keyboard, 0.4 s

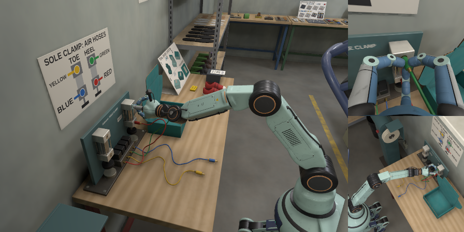R -182 574 952, -79 18 58, 59 42 68, 10, tips 0 -11 131, 12 6 132, -13 7 131. Base. Camera 810, 0 55 83, 100 -1 0

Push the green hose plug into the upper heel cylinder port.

> a6 w1 x10 thumb 0 -1 1
